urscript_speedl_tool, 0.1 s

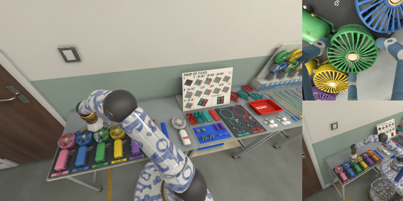R -322 681 370, 0 100 2, -20 -1 98, 90, tips 0 -54 147, 46 27 146, -45 25 146. Base. Camera 730, 0 72 70, 100 0 0

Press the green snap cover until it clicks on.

speedl(in_tool([0.000, 0.000, 0.000, 0.00, 0.00, 0.00]), a=5)
rq_move(118)
set_thumb([0.000, -0.105, 0.010])
set_index([0.145, 0.090, 0.020])
set_middle([-0.145, 0.075, 0.020])
set_base([0.000, 0.000, 0.00])
